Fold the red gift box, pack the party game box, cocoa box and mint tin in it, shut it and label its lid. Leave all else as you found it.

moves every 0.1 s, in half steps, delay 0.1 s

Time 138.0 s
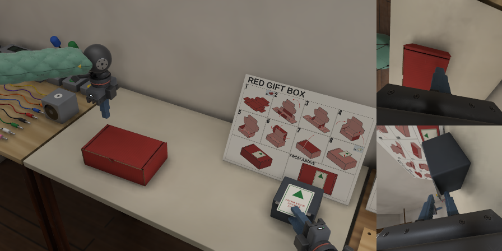C537 R570717440471509595494599489026e608645282 L429703533500600500542500591000e326630460

hold
hold
R498496499501500498488
hold
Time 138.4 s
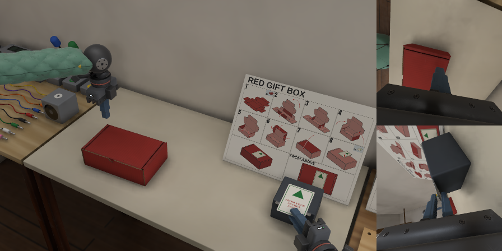C537 R570717440471509595494599489003e608645282 L429703533500600500542500591000e326630460

R499500497500500500500
hold
R499500497
R499486497
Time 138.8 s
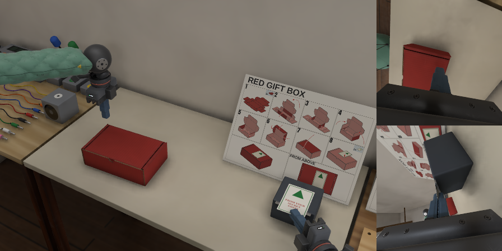C537 R570716440471507595495599491000e608645282 L429703533500600500542500591000e326630460

R499468497
R499436497
R497418496
R495438497e496498482
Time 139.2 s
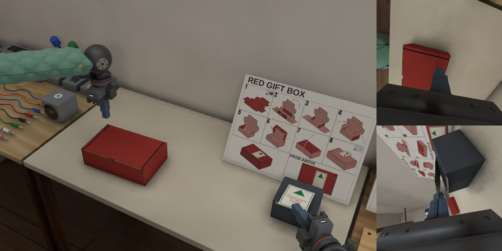C537 R570706440471508595494599490000e607642277 L429703533500600500542500591000e326630460

R496472498 L496498498
hold
hold
hold
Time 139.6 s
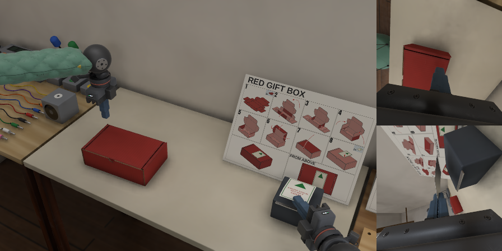C537 R570703440471508595494599490000e606643276 L429703533500600500542500591000e326630460

hold
hold
R497496496
hold
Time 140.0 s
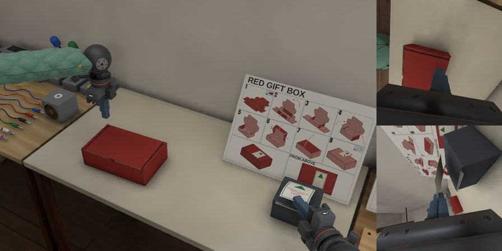C537 R570703440471508595494599490000e606642275 L429703533500600500542500591000e326630460

hold
hold
R453500520
R408504541502498501500
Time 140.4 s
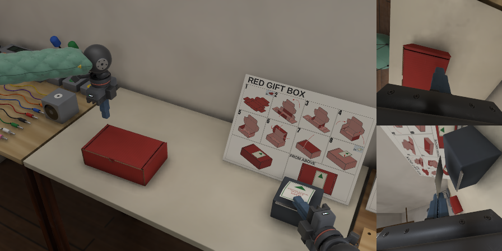C537 R570703440471508595494599490000e606642275 L429703533500600500542500591000e326630460

R381508557502494501500
R381512557502492501500
R386510552504492502500
R382506550504492502500
